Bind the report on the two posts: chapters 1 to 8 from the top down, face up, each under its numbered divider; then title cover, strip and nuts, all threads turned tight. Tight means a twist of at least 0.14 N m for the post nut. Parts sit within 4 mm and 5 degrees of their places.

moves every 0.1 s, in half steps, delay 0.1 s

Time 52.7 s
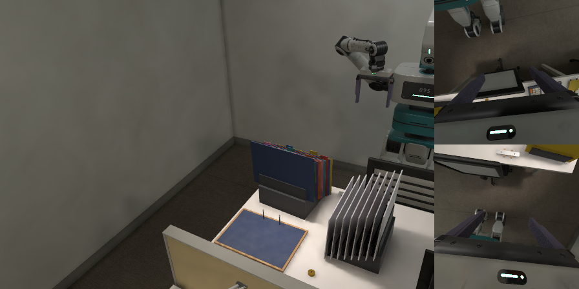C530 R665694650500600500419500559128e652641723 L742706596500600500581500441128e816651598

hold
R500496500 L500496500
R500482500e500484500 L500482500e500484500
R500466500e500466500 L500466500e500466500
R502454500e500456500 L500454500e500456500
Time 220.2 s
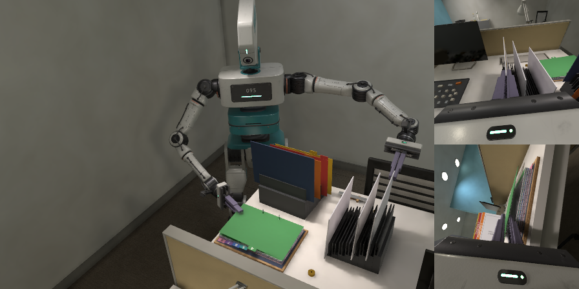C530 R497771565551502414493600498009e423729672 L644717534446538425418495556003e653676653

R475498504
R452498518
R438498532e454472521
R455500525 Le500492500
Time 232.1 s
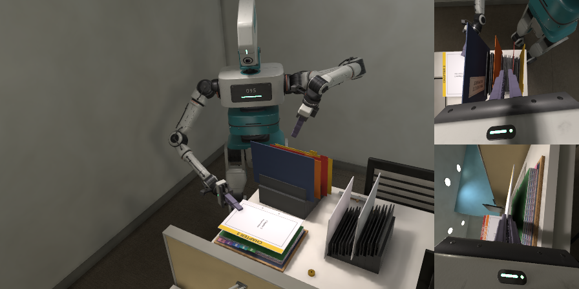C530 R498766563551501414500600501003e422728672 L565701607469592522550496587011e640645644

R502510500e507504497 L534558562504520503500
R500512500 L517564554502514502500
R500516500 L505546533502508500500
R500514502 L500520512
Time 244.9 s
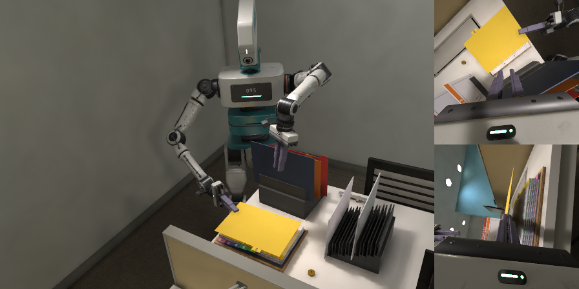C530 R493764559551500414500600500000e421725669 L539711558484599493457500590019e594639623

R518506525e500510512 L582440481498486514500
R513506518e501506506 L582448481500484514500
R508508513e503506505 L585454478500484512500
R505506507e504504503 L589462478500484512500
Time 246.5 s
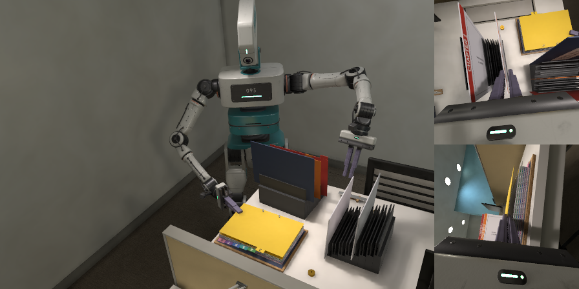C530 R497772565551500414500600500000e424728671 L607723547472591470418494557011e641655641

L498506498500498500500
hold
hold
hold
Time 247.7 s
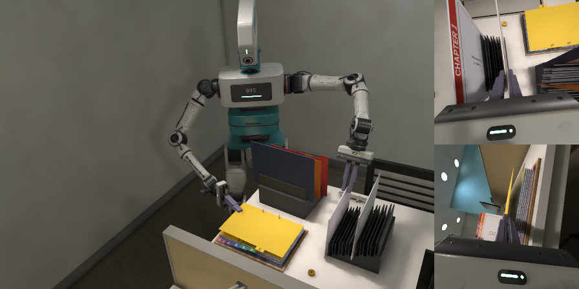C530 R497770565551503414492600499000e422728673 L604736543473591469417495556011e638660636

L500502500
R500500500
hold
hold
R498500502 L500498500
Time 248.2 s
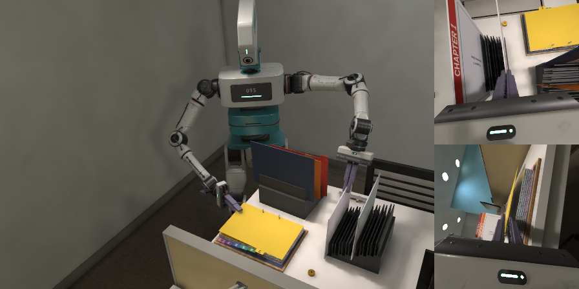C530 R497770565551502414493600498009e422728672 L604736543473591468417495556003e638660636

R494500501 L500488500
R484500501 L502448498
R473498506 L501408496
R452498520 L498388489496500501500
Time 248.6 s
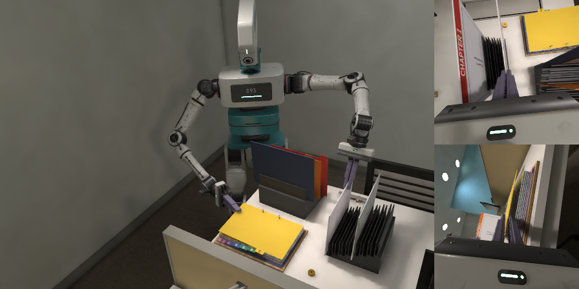C530 R495770565551502414493600498009e421728673 L605729543473591469417495556003e638659637

R436502534500500502511 L495392483493500503500e488462502
R441520539490498509500 L486394471488500508500e484466499
R457540538481494517500 L477400466486500510500
R476554533478492523500 L461422479490510500500
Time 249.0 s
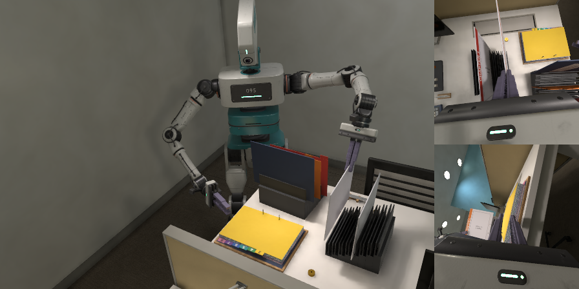C530 R482773572552501414488599493020e414724677 L602705538470588464418495556003e635651637

R485558530476492524500 L442444496493522491500
R479542529474494522500 L426466508494528487500
R467520529472498522500 L421484511494530485500
R455498529472500522500 L419492513495532483500
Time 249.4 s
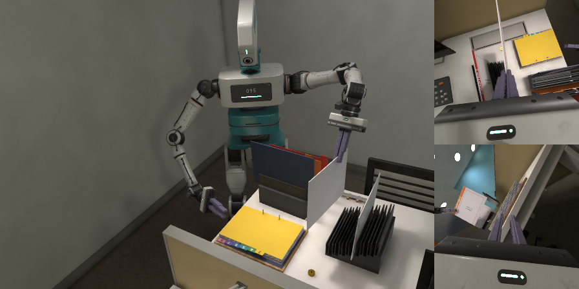C530 R477783579557494418472592474020e419728677 L589695538470589465428503569003e629646634

R444482531470502519500e486492514 L417494513496532485500
R434468532470502519500 L417494513496532485500
R430460533468502519500 L419496513497532483500
R425452534469504517500 L418492515495532483500
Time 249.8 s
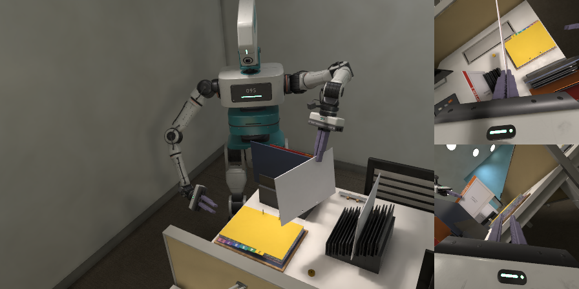C530 R464778586558485420458579455020e416727680 L571694541474592470448513585003e620642630

R425446536469504515500 L416488518494532485500e447478487
R426444541469502517500 L417480527494532485500
R431446547469502517500 L416472533494532485500
R438448557467502517500 L422460544494528489500
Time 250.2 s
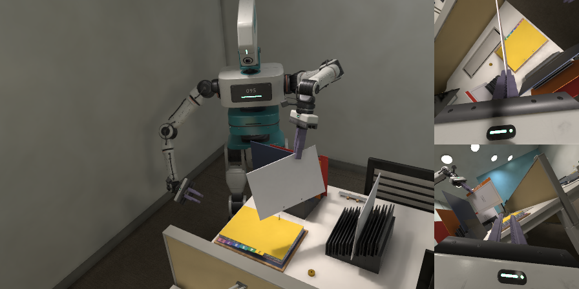C530 R448767595559474423447560439020e408722686 L553691546479594472473522594003e608638627

R444452566467500515500 L430452557495524493500
R453456577469498515500 L433468572500524498500
R463460587469498517500 L430492582506524503500
R476468595471496515500e479474529 L426512581509526506500
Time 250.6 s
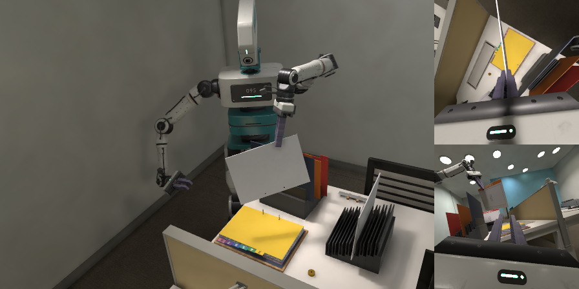C530 R436757610563464431441536428020e403717693 L537684559479594475493524597003e603632629

R487474601473494514500 L426522579511528506500
R495476605475494514500 L426532579513528506500e483504491
R503476604475494514500 L426534577511528506500
R517472594475494514500 L426536577511528506500
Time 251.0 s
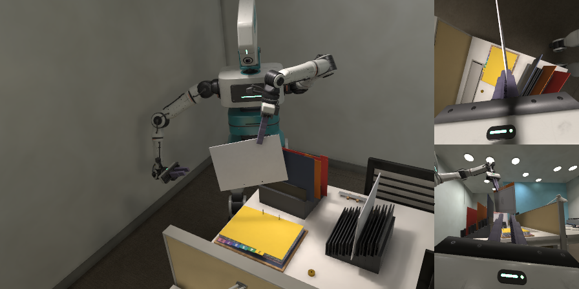C530 R434751633569459441441515421020e398710701 L520689577471595488513516598003e601632629

R530468576478494513500 L428538577511528506500
R526476541487494508500 L429538575511528506500
R514488511 L429540575513528504500
L429542573513528504500
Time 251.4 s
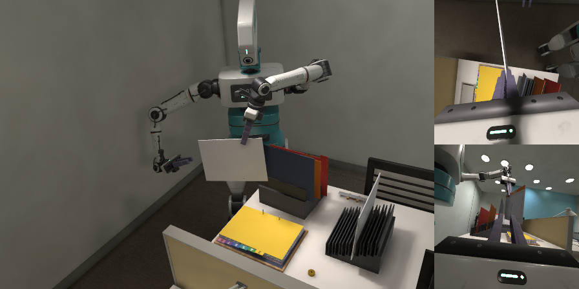C530 R439745646574458448443500418020e395703706 L504698594467594503533509594003e595636625

L431542572511528506500
L434540570511530508500
L441536563511528506500e449530488
L463522540508516503500
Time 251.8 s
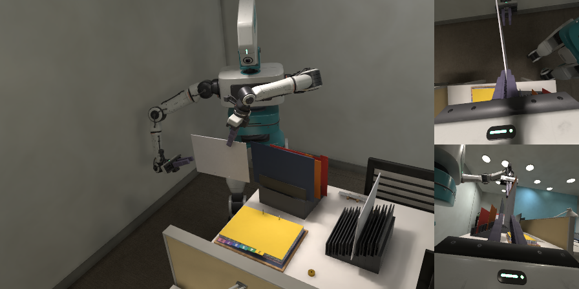C530 R439745646575458449443500418020e394703706 L489707610466592519553502584003e585643621

L483510517
L495502505
L500500502
L500498500502500500500
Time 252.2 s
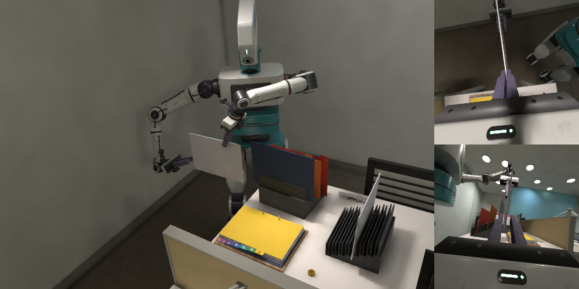C530 R439745646575458449443500418020e395703706 L485710614466591523557501582003e580645620

hold
hold
R521488485
R541476472
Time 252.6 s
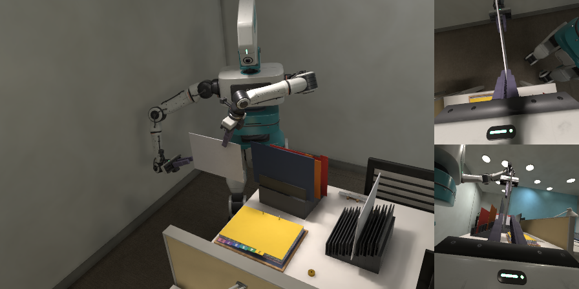C530 R439745645575458449443500418020e395703706 L485709614466591523557500582003e580645620

R545472471
R539478474
R525486484 L500500500
R512492492500500500480
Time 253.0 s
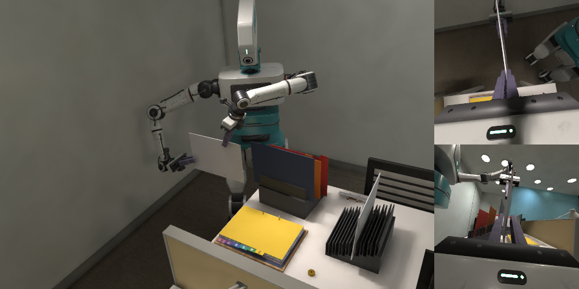C530 R449739639575457449443500418020e393700706 L485709614466591523557500582003e580645620

R505496495
hold
hold
R500500500
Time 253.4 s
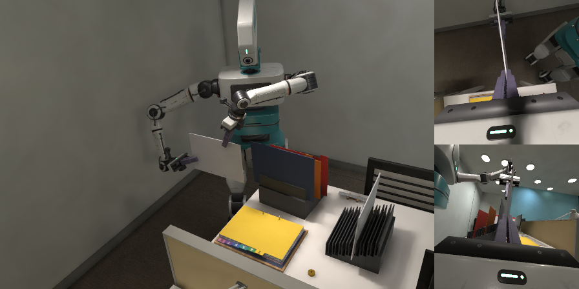C530 R450739638575457449443500418003e393700705 L485710614466591523557500582003e580645620

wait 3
L500500500500500500517
R500498500 L500498500
L500496500
R500498500
hold
hold
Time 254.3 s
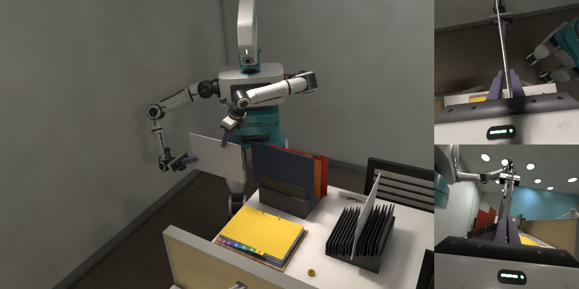C530 R449739638575458448443500418003e393699706 L485709614466591523557500582020e580645620

hold
L502498500
L505488497
L518454489
R503498496500500498500 L534424479
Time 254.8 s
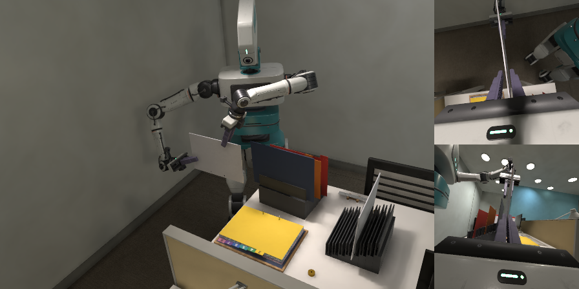C530 R449739638575458449443500418003e393699706 L486707613467591523557500582020e580645621

R514502474512500490500 L559430471500494498500
R527508448523500484500 L581454465501488496500
R533510437528500480500 L594470461499486496500e571480514
R533512437528502478500 L598478461499486496500e572484516
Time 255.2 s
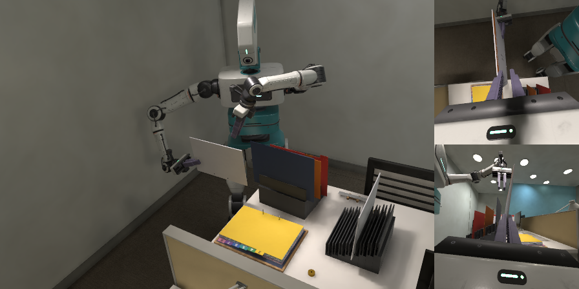C530 R453740631572459443444514419003e394701704 L501694606466592521552500586020e590640623

R533512437528502478500 L597480465499486496500e570490518
R533512437528500480500 L597480463499486494500
R532512438526498480500e513522472 L597480463499484494500
R532514438526500480500 L598478461499484496500
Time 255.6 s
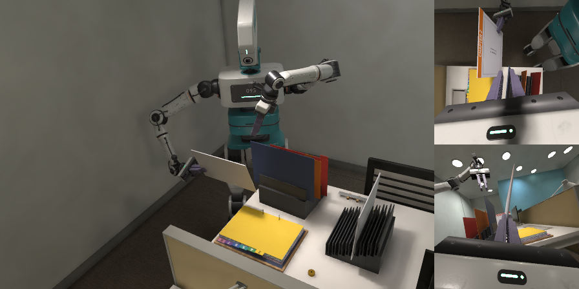C530 R461743617565462434447540425003e396707701 L522689598467593516542499591020e605637627

R533514437528500480500 L599480464497486495500
R533514437528500478500 L599480464497486493500
R532514438526500478500 L597480463497484493500e541496523
R532514438526500480500 L591482466499484494500e535496522
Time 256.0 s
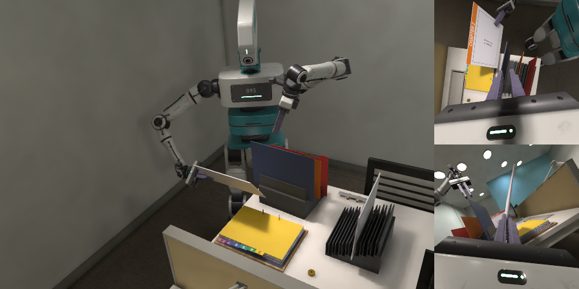C530 R468746603560468426455563436003e399711695 L544684590469594510531500595020e618638631

R532516438528498480500 L556488481e520498513
R532514438528498480500 L517498493
R532514440528500480500
R532512440526500478500 L498500500498500500500
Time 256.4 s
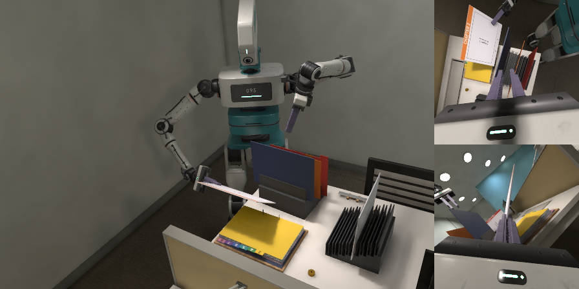C530 R475750589556476421466581452003e403716688 L554682586470595509526499597020e623637634

R534510441526500478500
R532508440526500480500
R532508442528500480500
R530508442528500480500e523508461
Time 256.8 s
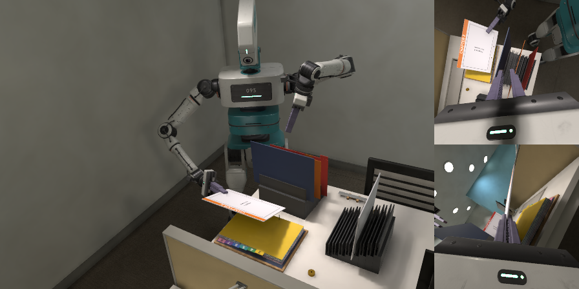C530 R483753575553486416480594471003e408719682 L554682586470595508525500597020e623637635

R532510442526502480500e527508458
R534516443526500480500
R537532445524500480500
R534544453521500483500
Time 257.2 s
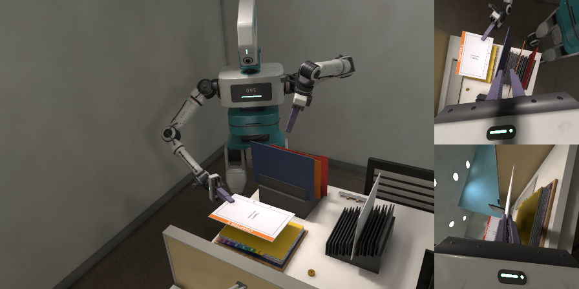C530 R490756562551496414494600492003e414721673 L554682586470595508525500597020e623637635

R523540473512500490500
R508524491
R500512500 L500500502
R498504502
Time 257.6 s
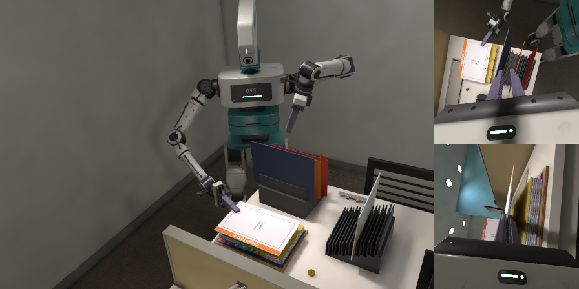C530 R494764557551500414500600500003e422724667 L554682586470595508526500597020e623637635

R500500502500500500500
hold
hold
hold
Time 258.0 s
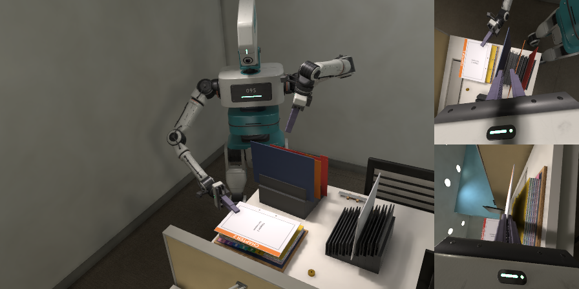C530 R494764557551501414500600501003e422724667 L554682586470595508525500597020e623637635

R510502512 L512524502504512501491
R518504523 L524548502506526503500
R520506526 L530560503507530505500
R513504518 L530558505505530505500
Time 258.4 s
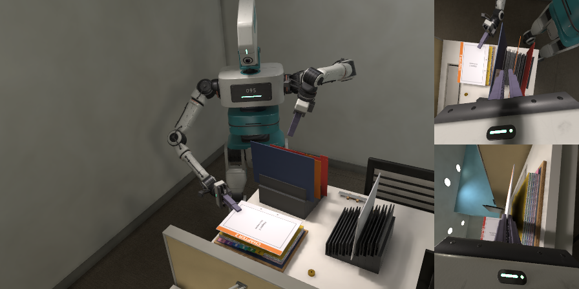C530 R496765560551501414500600501003e422725669 L557689586470594514537498593011e625641633

R508506512 L530550505505530505500
R507506507 L530544503507528505500
R505508505 L524550504507524505500
R502508502 L514558511506520503500e503522494
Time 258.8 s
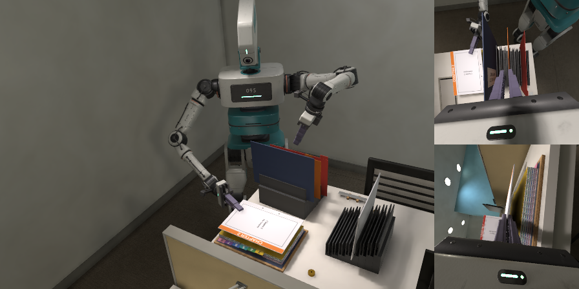C530 R498767563551501414500600501003e422727670 L564700587470592525557496582011e627649631

R500510500 L504542511502512500500
R500510500498500500500 L497520506
R500506500497500506500
R500504500494500509500
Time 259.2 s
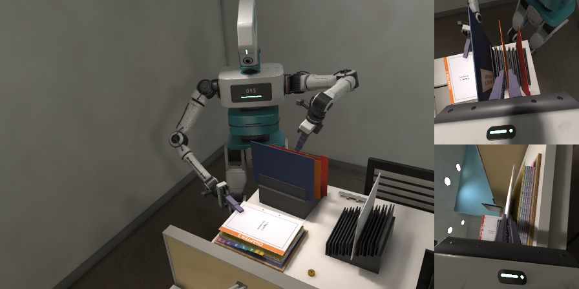C530 R498769563551501414499600500003e423728670 L565708589471591529563495578011e627652630

hold
R500500500498500502500
hold
hold
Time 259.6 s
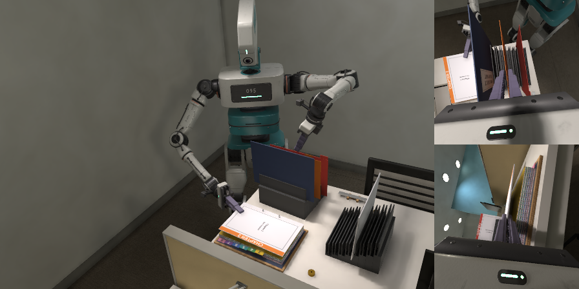C530 R498770563551502414494600499003e424728670 L565708589471591529563495578011e627652630

hold
hold
R500496500
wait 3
L495532507
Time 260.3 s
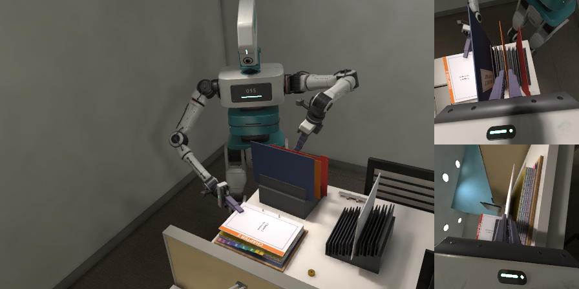C530 R498769563551502414494600499003e423728670 L565708589471591529563495578011e627652630

R500498500498500500500 L489560514
L488558514
R500498500498500502500 L490540511
L493522507
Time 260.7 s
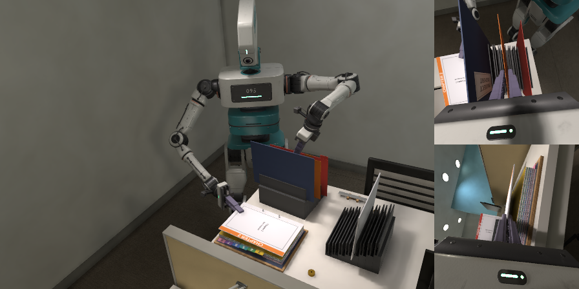C530 R498769563551502414494600498003e423728670 L562718591471591529563495578011e629656630

R500496502498500500510 L495512503500500500489
R502498500498500500507 L498506502
L500504502
L500502500
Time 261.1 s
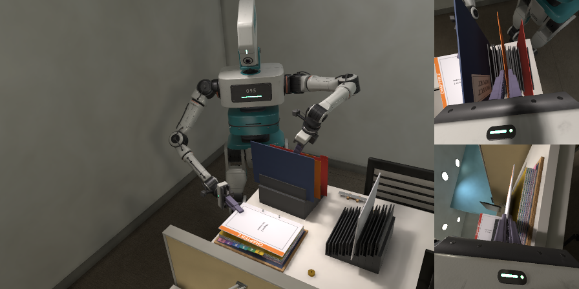C530 R498769563551502414493600498003e423728670 L561721592471591529563495578002e629657630

hold
hold
hold
R496498501 L502498500
R492500501 L500490500
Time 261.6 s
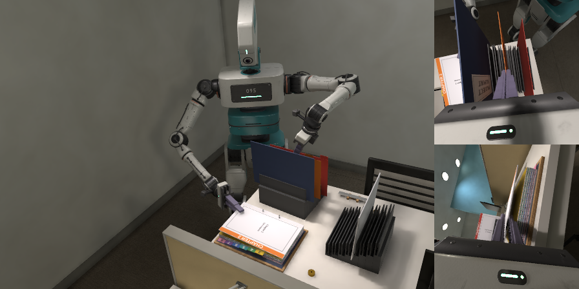C530 R498769563551502414493600498010e424728670 L561721592471591529563495578000e629657630

R486500502 L498452500
R473500506 L496414499
R445498525e461474516 L487398504e483454503
R422498542498500502510 L478404511e479454503
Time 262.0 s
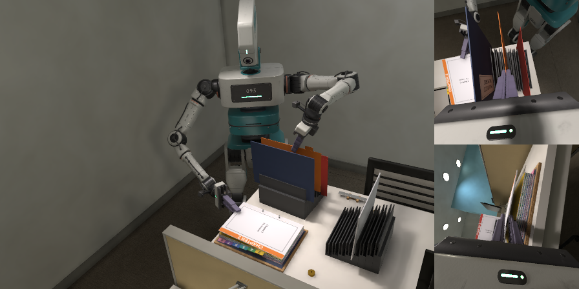C530 R494769564551502414493600498010e422727671 L561709592471591529563495578000e628654630

R430512545490496509500 L462414524e479460503
R456530543483494517500 L447422538e477464502
R476538535478494523500 L442428543502500502500e475464502
R485540530476494524500 L440430545502500502500e473464504
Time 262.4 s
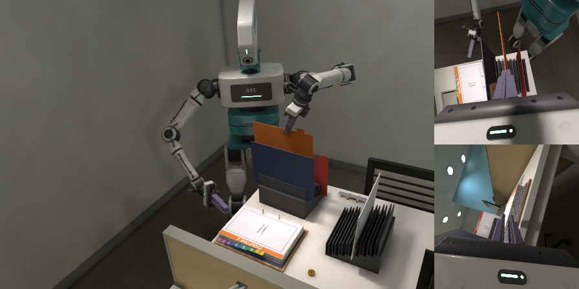C530 R481773573553499415484598488014e414722676 L552690598471591529563495578000e623645631

R481524529474494524500 L438432544e467462503
R466506531472496524500 L436432546e463462502
R452486533470500521500 L435434548502500502500e461464504
R442468533470502519500 L435440548e459466505
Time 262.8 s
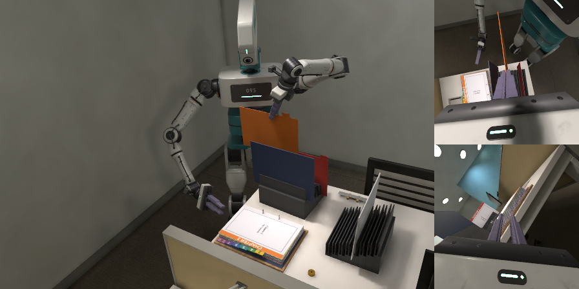C530 R475777580557491419468589468020e415724677 L538675608471591529563495578000e616636631

R434454532470504519500 L429458549e459470503
R429446535468504519500 L420480552502500502500e458478499
R425440536469502517500 L413504548503498505500e458488495
R423436536469502515500 L410518542503496505500e455494491
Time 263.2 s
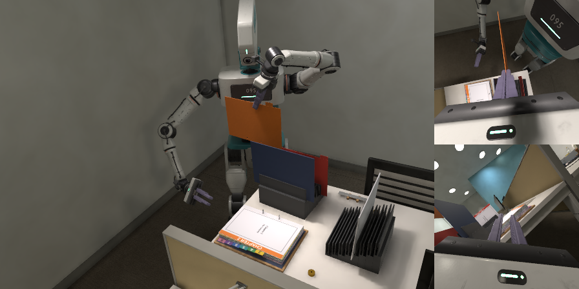C530 R460767588557481420454573450020e408720683 L521668619470590530563495578000e607629632

R426434542467504515500 L409528538503496505500e451498490
R433436552467502517500 L407532533503496505500e447502489
R437438561467500517500 L408536527501496504500e443504489
R444440568467500517500 L410540519499496504500e439506490
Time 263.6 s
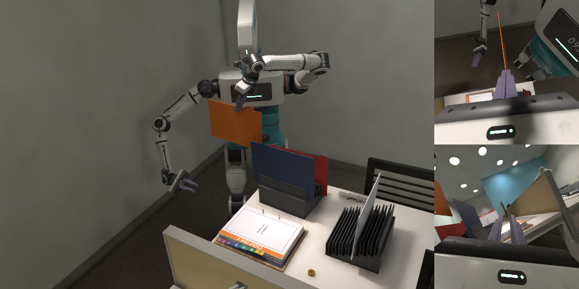C530 R444752598559470425445553435020e400712690 L501674627467589531560495580000e595629630

R456444580469500517500 L417552498496496501500e435512491
R467450588471498515500 L425560475492496499500e431518491
R478456596471496514500 L438558459492496497500e434520493
R487464601473494514500 L451552453490496496500
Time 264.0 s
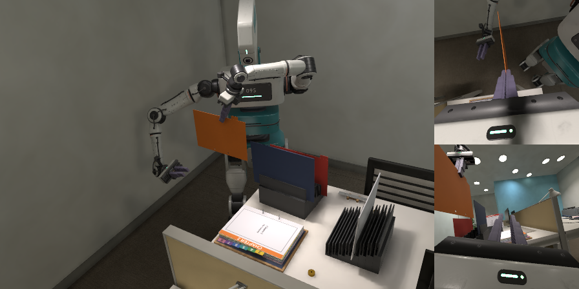C530 R435740616564462433440530426020e395703699 L483686626466590527558497581000e580631628

R495468603475494514500 L469534465
R503466602477492514500 L485516481
R519460592477492514500
R530458576480494513500
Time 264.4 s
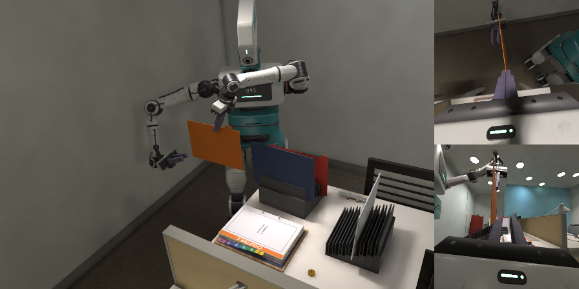C530 R434733639571459443441509420020e391693706 L477692619467591524557499582000e571635627

R526470541487496506500
R514488511
R505498497
L500500500
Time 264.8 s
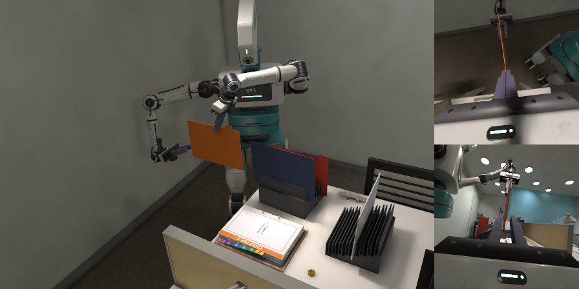C530 R439727646574457448443500418020e390687710 L477692619467591523557499582000e571635627

hold
hold
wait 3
R500502500
hold
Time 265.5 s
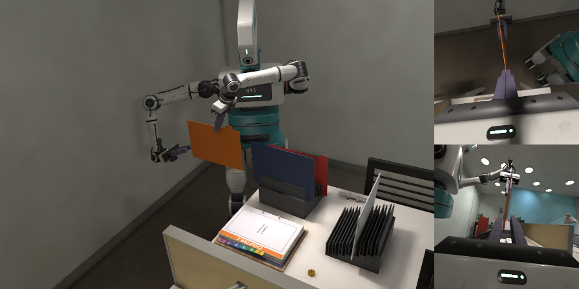C530 R439728646574457448443500418020e390687709 L477692619467591523557499582000e571635627

hold
hold
R520488489
R538478478502500500500
R538476476
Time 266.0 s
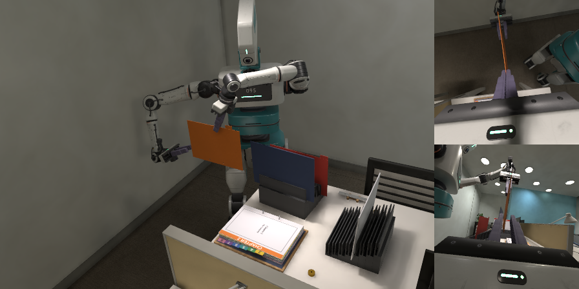C530 R440727645574457448443500418020e390687709 L477692619467591523557499582000e571635627

R532482479
R521488485
R512494492500500502480
R505496495 L500500500500500502500
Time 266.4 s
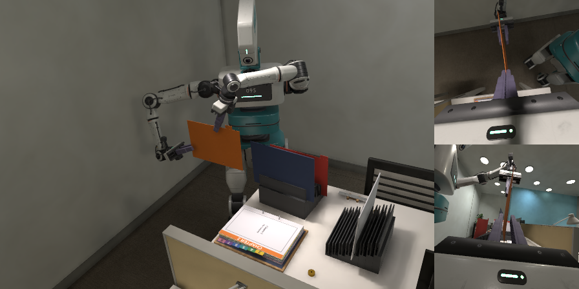C530 R447723640574458448443501418020e390685710 L477692619467591523557499582000e571635627

R502498498
hold
R500500500
R500500500
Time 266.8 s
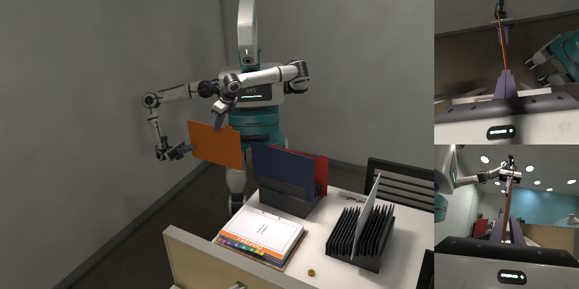C530 R448722640575458448443500418006e390684710 L477692619466591523557500582000e572635627

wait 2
L500500500500500500519
R500498500 L500498500
hold
R500498500 L500498500
